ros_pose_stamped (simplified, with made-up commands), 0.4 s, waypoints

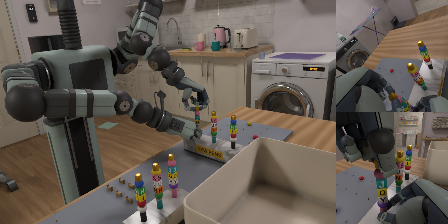R 540 102 67, -6 74 -67, 100 8 0, 2, tips 14 28 104, 13 49 105, 5 36 56, -8 35 50. L 542 112 141, 21 -14 -97, -53 -85 0, 3, tips 14 -27 90, 16 -48 90, 6 -37 60, -8 -34 54. Base. Camera 1003 -509 410, -65 69 -32, 74 67 -8
right_pose: {position: {x: 0.5404, y: 0.1016, z: 0.0672}, orientation: {x: -0.620, y: -0.670, z: -0.278, w: 0.299}}
right_gripper: {position: 0.0017}
right_thumb: {thumb_x: 0.0139, thumb_y: 0.0282, thumb_z: 0.1042}
right_index: {index_x: 0.0133, index_y: 0.0487, index_z: 0.1051}
right_middle: {middle_x: 0.0053, middle_y: 0.0365, middle_z: 0.0564}
right_ring: {ring_x: -0.0083, ring_y: 0.0349, ring_z: 0.0498}
left_pose: {position: {x: 0.5420, y: 0.1122, z: 0.1407}, orientation: {x: 0.953, y: -0.273, z: 0.123, w: 0.037}}
left_gripper: {position: 0.0032}
left_thumb: {thumb_x: 0.0144, thumb_y: -0.0265, thumb_z: 0.0895}
left_index: {index_x: 0.0155, index_y: -0.0477, index_z: 0.0904}
left_middle: {middle_x: 0.0056, middle_y: -0.0370, middle_z: 0.0604}
left_ring: {ring_x: -0.0083, ring_y: -0.0338, ring_z: 0.0541}
base: {forward: 0.0000, left: 0.0000, turn_left: 0.000}

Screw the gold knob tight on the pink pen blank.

right_pose: {position: {x: 0.5405, y: 0.1012, z: 0.0669}, orientation: {x: -0.620, y: -0.670, z: -0.277, w: 0.299}}
right_gripper: {position: 0.0000}
right_thumb: {thumb_x: 0.0137, thumb_y: 0.0323, thumb_z: 0.1032}
right_index: {index_x: 0.0135, index_y: 0.0445, index_z: 0.1038}
right_middle: {middle_x: 0.0053, middle_y: 0.0365, middle_z: 0.0566}
right_ring: {ring_x: -0.0082, ring_y: 0.0349, ring_z: 0.0495}
left_pose: {position: {x: 0.5417, y: 0.1110, z: 0.1415}, orientation: {x: 0.936, y: -0.327, z: 0.120, w: 0.044}}
left_gripper: {position: 0.0000}
left_thumb: {thumb_x: 0.0154, thumb_y: -0.0356, thumb_z: 0.0863}
left_index: {index_x: 0.0170, index_y: -0.0400, index_z: 0.0864}
left_middle: {middle_x: 0.0056, middle_y: -0.0370, middle_z: 0.0562}
left_ring: {ring_x: -0.0083, ring_y: -0.0338, ring_z: 0.0513}
